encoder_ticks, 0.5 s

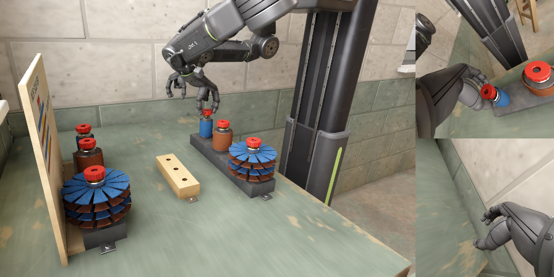R joints -33 14 3 124 -22 -75 67, 293 -344 112, 1 -2 -100, 54 -84 3, 41, tips 12 12 104, 20 66 105, 5 66 105, -8 34 56, -18 33 50. L joints 61 1 -105 76 103 -69 -96, 292 -87 125, 0 1 -100, 97 24 0, 33, tips 11 -16 104, 20 -62 106, 5 -61 106, -8 -36 47, -18 -35 43. Torso joints 933. Base. Camera 658 595 358, -44 -81 -39, -88 46 4
1676,2209,2081,3463,1801,1199,2812,41,12,12,104,20,66,105,5,66,105,-8,34,56,-18,33,50,2737,2058,850,2917,3215,1258,957,33,11,-16,104,20,-62,106,5,-61,106,-8,-36,47,-18,-35,43,933,0,0,2048

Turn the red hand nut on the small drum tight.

1676,2209,2082,3464,1802,1199,2811,41,12,12,104,20,66,105,5,65,105,-8,34,56,-18,32,50,2650,2265,894,3205,2713,1585,1887,38,12,-14,104,20,-64,106,5,-64,106,-8,-35,51,-18,-34,46,933,0,0,2048
